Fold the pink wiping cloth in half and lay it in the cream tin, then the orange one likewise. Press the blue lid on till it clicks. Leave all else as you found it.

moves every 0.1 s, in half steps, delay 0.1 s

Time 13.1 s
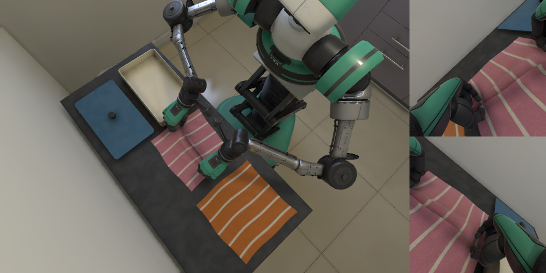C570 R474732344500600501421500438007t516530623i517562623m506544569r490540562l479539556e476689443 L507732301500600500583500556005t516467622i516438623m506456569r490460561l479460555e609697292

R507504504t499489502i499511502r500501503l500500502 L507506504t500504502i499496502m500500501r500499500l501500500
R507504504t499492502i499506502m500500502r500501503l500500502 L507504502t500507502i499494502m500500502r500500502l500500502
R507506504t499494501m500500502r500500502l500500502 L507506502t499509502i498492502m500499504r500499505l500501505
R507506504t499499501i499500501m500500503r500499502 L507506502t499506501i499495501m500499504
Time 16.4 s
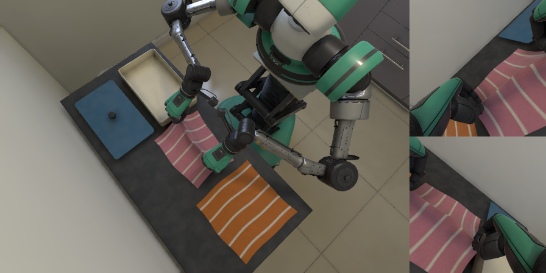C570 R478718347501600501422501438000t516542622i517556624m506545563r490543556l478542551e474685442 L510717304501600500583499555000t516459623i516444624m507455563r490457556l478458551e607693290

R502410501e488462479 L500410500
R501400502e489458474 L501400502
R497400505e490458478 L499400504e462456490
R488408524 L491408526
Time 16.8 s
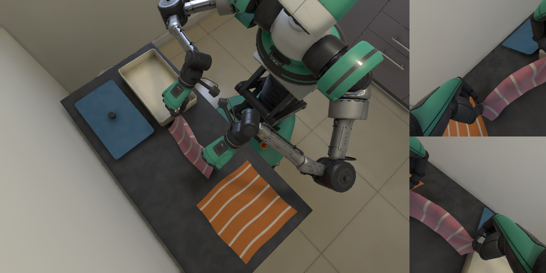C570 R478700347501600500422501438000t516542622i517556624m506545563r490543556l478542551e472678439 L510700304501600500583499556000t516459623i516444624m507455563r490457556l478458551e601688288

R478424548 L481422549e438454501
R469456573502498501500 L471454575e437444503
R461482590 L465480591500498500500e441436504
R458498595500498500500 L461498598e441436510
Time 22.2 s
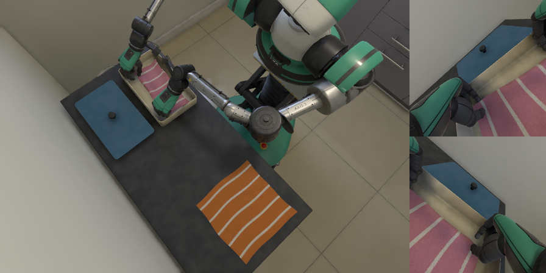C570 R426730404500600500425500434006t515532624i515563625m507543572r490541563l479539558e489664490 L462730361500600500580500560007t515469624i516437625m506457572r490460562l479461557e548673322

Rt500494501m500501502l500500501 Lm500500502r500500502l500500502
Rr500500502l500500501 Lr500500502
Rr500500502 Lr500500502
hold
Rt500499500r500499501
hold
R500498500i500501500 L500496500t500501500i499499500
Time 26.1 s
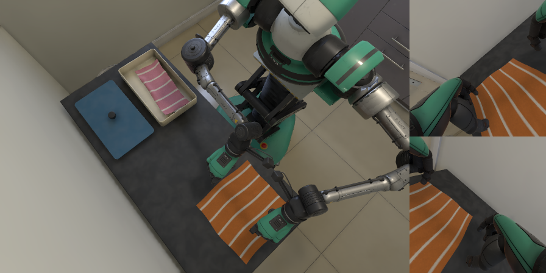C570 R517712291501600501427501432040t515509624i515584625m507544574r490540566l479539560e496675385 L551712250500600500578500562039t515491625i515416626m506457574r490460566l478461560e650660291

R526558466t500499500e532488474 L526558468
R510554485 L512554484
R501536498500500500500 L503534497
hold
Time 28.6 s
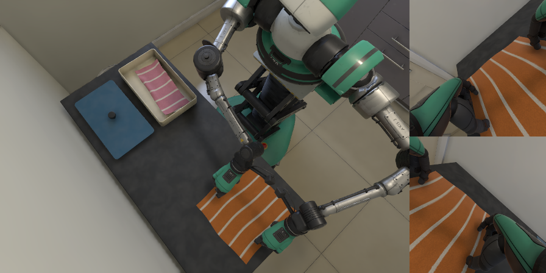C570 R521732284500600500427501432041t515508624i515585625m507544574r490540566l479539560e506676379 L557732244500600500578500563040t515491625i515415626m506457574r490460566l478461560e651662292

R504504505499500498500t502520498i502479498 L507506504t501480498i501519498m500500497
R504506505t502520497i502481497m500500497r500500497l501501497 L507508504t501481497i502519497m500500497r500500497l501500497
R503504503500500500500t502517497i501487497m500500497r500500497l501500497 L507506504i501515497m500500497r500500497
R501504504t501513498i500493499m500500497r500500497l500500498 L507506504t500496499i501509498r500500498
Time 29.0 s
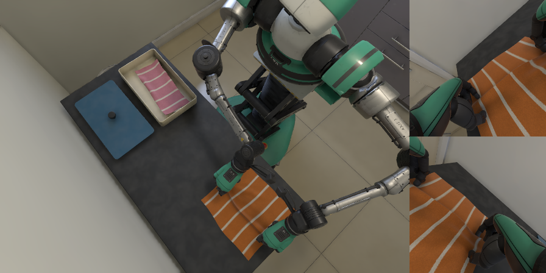C570 R522732285502600500427501431018t515522623i517566623m507544571r490540563l479539557e505676379 L558732244500600500578500563013t516472623i516431624m506457571r490460563l479461557e652662292

R503502503t500505500i499499501m500500497r500500497l500500498 L507504504t499505501i499498501m500500501r500500501l500500501
R503502503t500501501i499502502m500500497r500500497l500500498 L508504506500500500500t499510502i499493502m500499503r500500502
R503504503m500500497r500501498l500501498 L508506506t499510502i499491502m500499504l500500502
R504506505502500499500t500498501i500502501m500500499l500500499 L507506504t500505502i499495502m500500502r500500502l500500502
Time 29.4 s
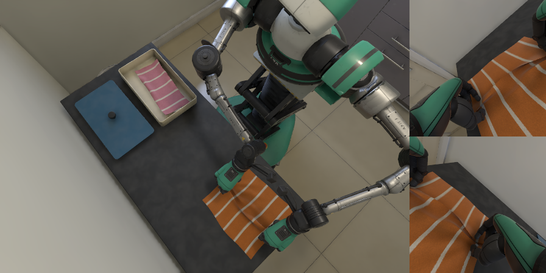C570 R523732285501600500427501431005t516532622i516561623m507544567r491540559l479539554e505676380 L559732245500600500578500563011t516471623i516435624m506457570r490460562l479461556e653662293

R504506505t499496501i499504501m500500502r500500502l500500502 L507508504t500505502i499496502m500500502r500500502
R504506505t499495502i499505502m499500509r499500508l500499507 L507508504t500502501i499498501m500500502r500500503l500500502
R504508507t499495502 L507508504t500493499i500506499m500500501r500500501l500500501
R504508507t500499501i499502501 L507508504t501485496i501514496m500500497r500499498l500499498
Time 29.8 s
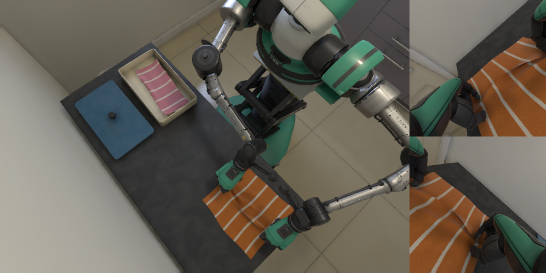C570 R524732286501600500427501431010t515529624i516565625m506543569r490540561l479539555e505676380 L560731246500600500578501563016t515474624i515431626m506456573r490460565l479461559e654661294

R504508505502502499500t500508499i500494499m500500501r500500501 L507508504t502481495i503520494r500500497l501500497
R504508507t501515496i501486496m500500497r500500497l501500497 L509506504t501486496i502518495m500500497r500500497l501499497
R505506509t502519494i503481494 L507504504500500500500m500500497r500500497l501499498
R506506507t502514495i503482494m500500497r500500497 Lt500494498i501508498m500500497r500500497l500500498
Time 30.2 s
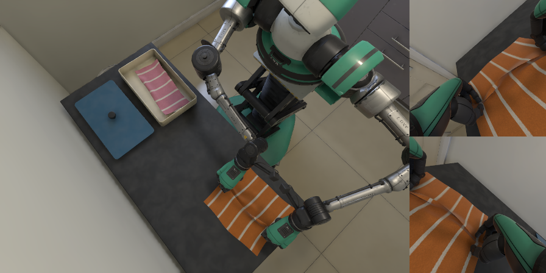C570 R525732287501600500427500432004t515535623i515565625m506543573r490540565l479539559e504677380 L561732247500600500578500563000t517459621i517443622m506457570r490460562l479460556e655661295

R502502501500500500500m500500497r500500497l501501497 L505504503t500493498i501509497m500500497r500500497l500500498
R502502499m500500497 Li502510497m500500497r500499497l500500498
Rm500500497r500500497l500501498 L502504501t501493498m500500497l500499498
Rt500507498i501491498m500500497r500501497l500500498 Lt500494498i501509497m500500497r500499498l500499498
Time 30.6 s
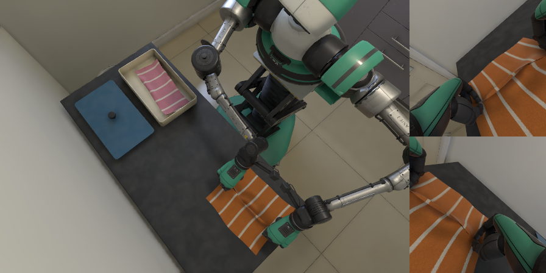C570 R525732287501600500427500432000t517541621i517556623m506544569r490540561l479540555e504677380 L562732247499600500578501563000t516458621i516443623m506456567r490460559l479460554e656661295

Rt500506498i501493498m500500497l500500498 Lt500496499i501508498m500499498l500499498
Rt500504499i501494498m500500497r500501497l500501498 Lt500498500i501506499m500499498r500499498
R502496499t500504499i501495498m500500497 L502498501i501505499l500499499
R503486497i500495499r500501498l500501499 L501488504r499499499
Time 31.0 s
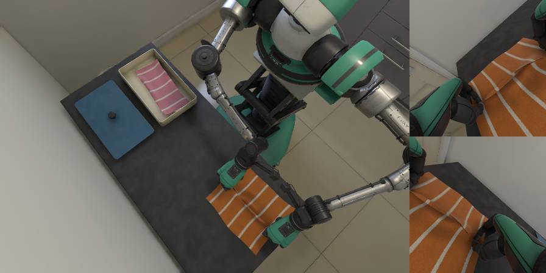C570 R525732287501600500427500432000t516541622i517556623m506544566r490541558l479540553e504677380 L562732247499600500578501563000t516459622i516443624m507456563r490459557l478459551e656661295

R503468497m500501498r500501499l500501499 L499470502t500497499i501506498r499499500
R502450499r500501499 L499450502
R501446502 L499444502r500499500
R498452501 L501450502
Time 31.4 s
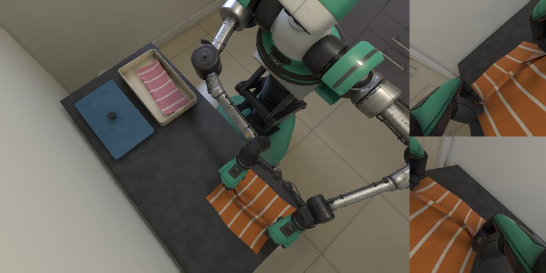C570 R526726287501600500427501432000t516540622i516556624m506545563r490542556l478542551e504675380 L562726248500600500578500563000t516459622i517444624m507455563r490458556l478458551e657660296

R498468501 L500466500
R500486500
hold
L500500500
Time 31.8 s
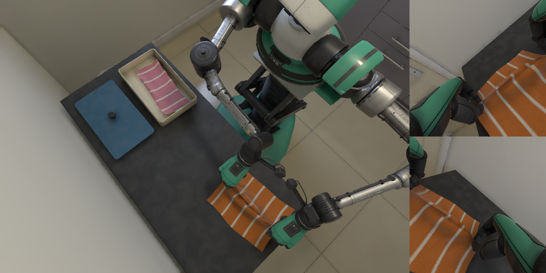C570 R525719287501600500427501432000t516540622i516555624m506545563r490543556l478542551e503672379 L562719248500600500578500563000t516459622i517444624m507455563r490457556l478458551e658659296

hold
R500486500 L500486500499500498500
R500464500e497472497 L500464500
R501436502e495446495 L498436501
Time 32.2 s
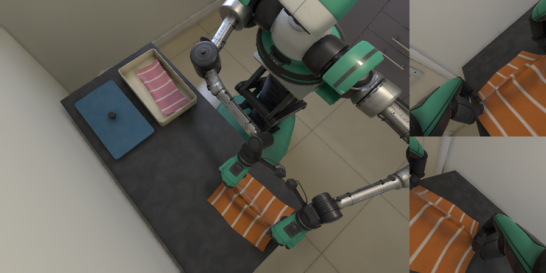C570 R526717287501600500427501432000t516540622i516555624m506545563r490543556l478542551e503672379 L562717248501600500578500563000t516459622i517444624m507455563r490457556l478458551e658659296

R499412502501500502500e495424495 L501410502
R496398507e492416502 L498394509
R490394517e489412511 L491390519
R477404538e471416531 L475402538500502500500
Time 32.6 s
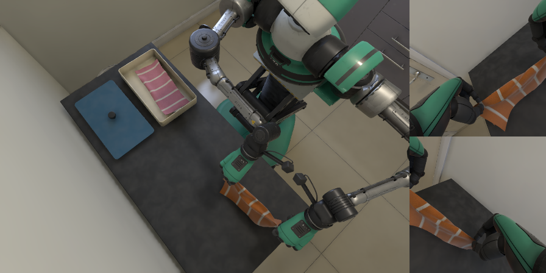C570 R525698287500600500427500432000t516540622i516555624m506545563r490543556l478542551e502658379 L561698249500600500578500563000t516459622i517444624m507455563r490457556l478458551e658658297

R462424563e452428551 L461424561
R448452583502500499500 L452450580
R441474593 L442474591
R440494596 L440494596
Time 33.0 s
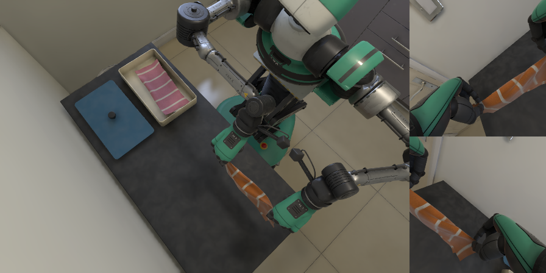C570 R517684301500600500427500432000t516540622i516555624m506545563r490543556l478542551e493643389 L553684262500600499578500562000t516459622i517444624m507455563r490457556l478458551e653657293

R440500596e434504591 L440500596
R440504598e442502597 L442502595
R439504600 L442502595502502499500
R439504600502502499500 L442502597e420496473
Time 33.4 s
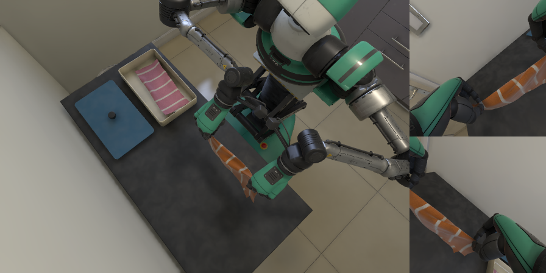C570 R505684321500600500427500432000t516540622i516555624m506545563r490543556l478542551e479644408 L540684282500600500578500562000t516459622i517444624m507455563r490457556l478458551e643658288

R440504598 L440502598e412494475
R440504598 L442502595e403496479
R440502598e482528615 L442502595e394494486
R440504598e491530617 L442502595e392494493
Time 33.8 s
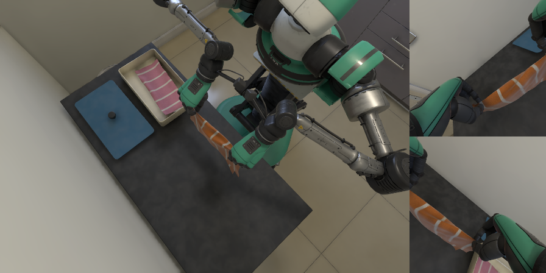C570 R492684342500600500426500432000t516540622i516555624m506545563r490543556l478542551e471646431 L527685302501600500579499562000t516459622i517444624m507455563r490457556l478458551e624657282

R440502598e504522619 L440500596500502500500e387490503
R442502597e516518622 L440502598e383490514
R442502597e528518623 L442502597
R442502597e539516618 L442500597
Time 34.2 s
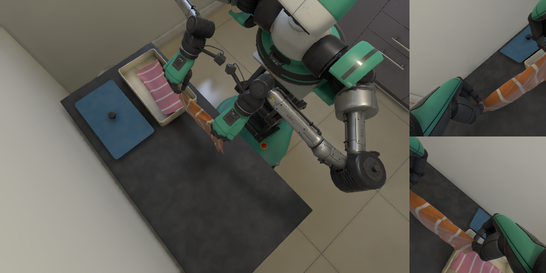C570 R480684362500600500426500432000t516540622i516555624m506545563r490543556l478542551e472652456 L514685322501600500579499561000t516459622i517444624m507455563r490457556l478458551e600656282

R442502595 L442502597
R440500596500502500500 L442500595
R442502595 L442502595
R442502595 L442502597501502502500e409486567
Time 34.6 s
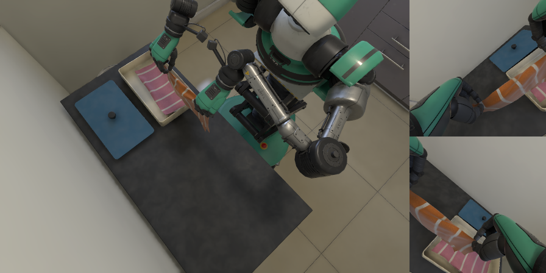C570 R467685383500600500426500433000t516540622i516555624m506545563r490543556l478542551e481655480 L502685342501600500579499561000t516459622i517444624m507455563r490457556l478458551e577653291

R442500595 L442502597e421468572
R442500597 L442502597e432446577
R442500595 L442502597e439442586
R444502590 L446502590500502500500e447456585
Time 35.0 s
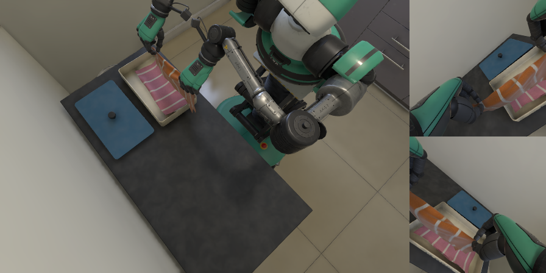C570 R455685403500600500426500433000t516540622i516555624m506545563r490543556l478542551e496658497 L489686363501600500579500561000t516459622i517444624m507455563r490457556l478458551e559647306

R450500581 L452500580e457464583
R464500558 L464500558e473476559
R485500527 L483500528e486492531
L497500503502500501500
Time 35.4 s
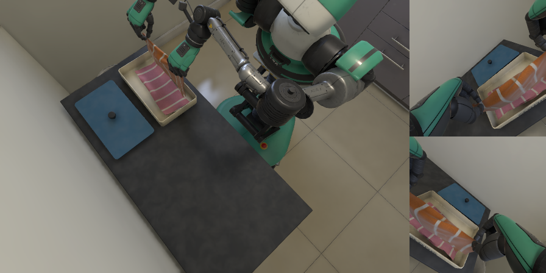C570 R446686419500600500426500433000t516540622i516555624m506545563r490543556l478542551e507659504 L480686378501600499580500560000t516459622i517444624m507455563r490457556l478458551e550639323

R501498498
L501498498
hold
R500500500
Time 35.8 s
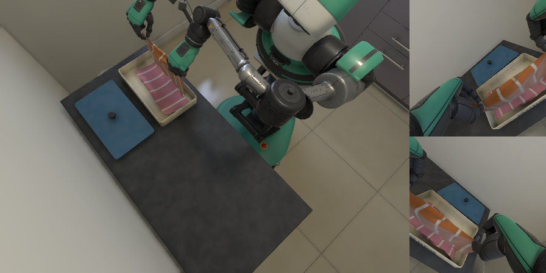C570 R446686419500600500426500433000t516540622i516555624m506545563r490543556l478542551e507659504 L480686378500600500580499560000t516459622i517444624m507455563r490457556l478458551e550639323

L500498500
L500498500
hold
hold
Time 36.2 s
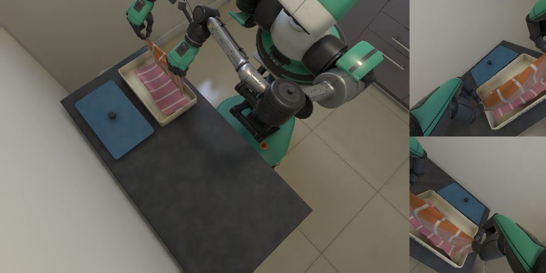C570 R446686418500600500426500433000t516540622i516555624m506545563r490543556l478542551e507659504 L480686378500600500580499560000t516459622i517444624m507455563r490457556l478458551e550639323

hold
hold
hold
hold
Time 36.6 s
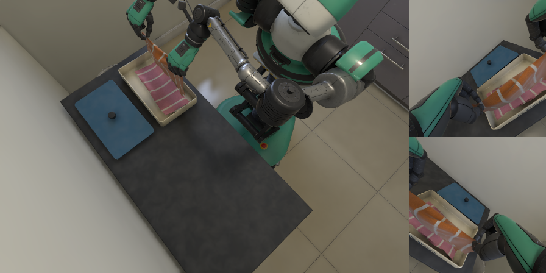C570 R446686419500600500426500433000t516540622i516555624m506545563r490543556l478542551e507659504 L480686378500600500580499560000t516459622i517444624m507455563r490457556l478458551e550639323

hold
hold
R504520501 L504520501
R507544502499502498500 L504544501
R504570501 L502568499
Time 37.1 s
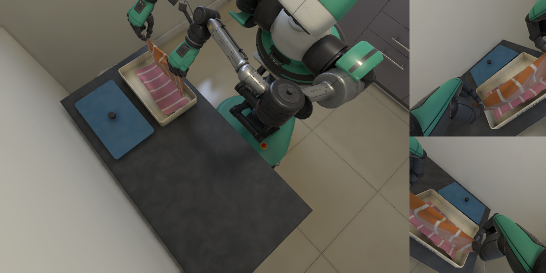C570 R446689419500600500426500433000t516540622i516555624m506545563r490543556l478542551e507659504 L480689378501600500580499560000t516459622i517444624m507455563r490457556l478458551e550640323

R495584497e507504504 L496582493
R479586483e483504490 L479582479e493562490
R460576470 L463576465e496582487
R452574462 L455574457e499588490
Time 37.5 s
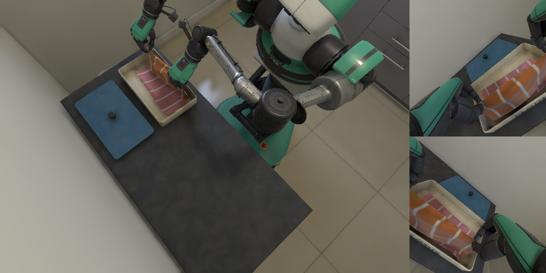C570 R442707416501600500425501434000t516540622i516555624m506545563r490543556l478542551e505659503 L477707374501600500580499560000t516459622i517444624m507455563r490457556l478458551e548654321

R449572460 L452572455e501574496
R450572462 L453570457e502568499
R450566464 L455566459e503562503
R460554470 L462556467
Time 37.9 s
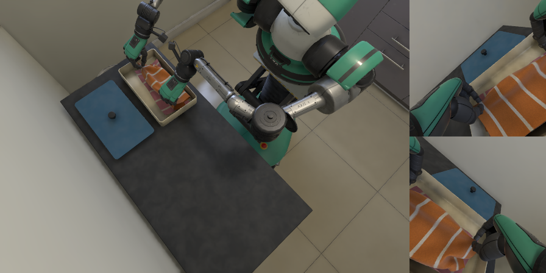C570 R433721409501600500425501434000t516540622i516555624m506545563r490543556l478542551e496660497 L468721366501600500580499560000t516459622i517444624m507455563r490457556l478458551e548665320

R471542479 L473544477
R487524489 L486522487
hold
hold
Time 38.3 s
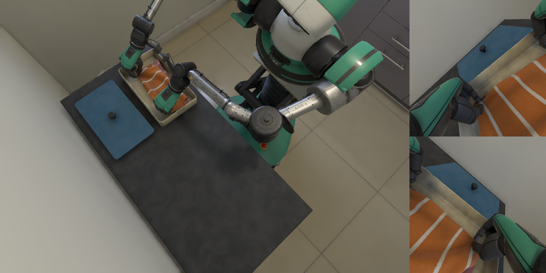C570 R428729405501600500425501434000t516540622i516556624m506545563r490543556l478542551e490661491 L463729362501600500580499560000t516459622i517444624m507455563r490457556l478458551e548672322

hold
hold
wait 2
R500498500 L499500498
hold
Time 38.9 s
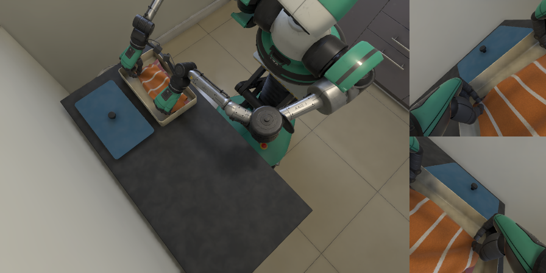C570 R428728405500600500425500434000t516540622i516556624m506545563r490543556l478542551e490661491 L463728362501600500580500560000t516459622i517444624m507455563r490457556l478458551e548672322

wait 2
Rt500504499
Rt500502500i501498499m500500502r500500501l500500501 Lt499499500i500503499m500500501r500500501l501501501
Rt499496501i499503500m500500504r500500503 Lt499505501i499498500m500501505r500502503l501502503
Rt499490501i499507501m500500507r500498508l501497505 Lt499510502i499493501m500501510r500503505l501503505
Rt499489502i498508502m500499509r500499506l501498504 Lt499511502i499492502m500501506r500502508l500501505
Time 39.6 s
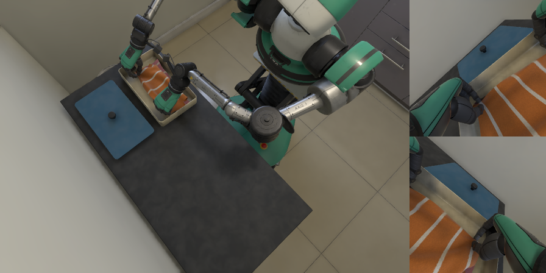C570 R428728405500600500425500434000t516540623i517556624m506545564r490542557l478542552e490661491 L463729361501600500580500560000t516460623i516444624m507456564r490458557l479459552e549672322

Lm500500503l500501503
Rm500499504r500500502l500500502 Lm500500502r500500504l500500502
Rm500500502r500500502 Lt500501500r500500502l500500502
Rl500500502 Lm500500502
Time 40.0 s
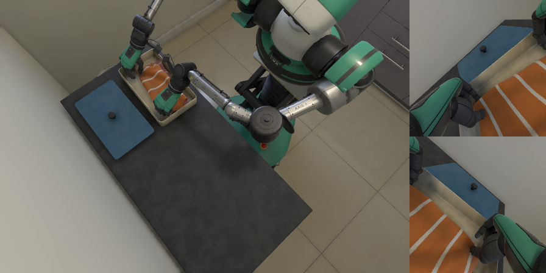C570 R428728405500600500425500434009t515530625i515564626m506543573r490541564l478539556e490661491 L463729361501600500580500560009t515471625i516436626m507457572r490460565l478461557e549672322

Rr500500502l500500502 Lm500500502l501500502
Rr500499501
Rr500499501 Lt500501500
R498484499t500499500i500501500l501500501 L500484500i500499500
R495464497t500500499i500500499 L498464499501500502500
R495438495t500496500i500503500 L497438497t500503500i500497500
